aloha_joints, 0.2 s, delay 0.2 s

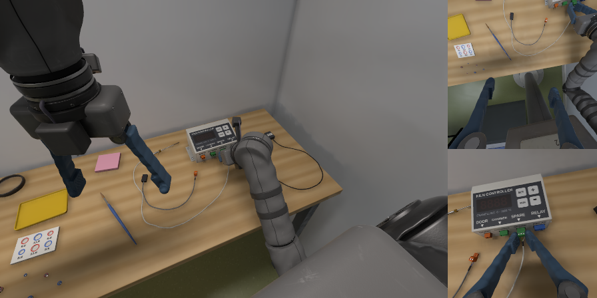R joints 5 1 5 128 35 -109 36, 534 -289 27, 68 -7 -73, -10 -100 0, 13. L joints 117 21 -85 117 -97 111 -145, 338 13 300, 0 0 -100, -44 -90 0, 124. Camera 89 -38 578, 61 -34 -71, -48 -88 0
[2.037, 0.374, -1.486, 2.043, -1.700, 1.942, -2.533, 1.00, 0.084, 0.020, 0.088, 2.236, 0.618, -1.906, 0.626, 0.11]

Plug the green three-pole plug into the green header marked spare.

[2.037, 0.373, -1.486, 2.043, -1.699, 1.941, -2.533, 1.00, 0.069, 0.021, 0.087, 2.250, 0.607, -1.887, 0.625, 0.00]
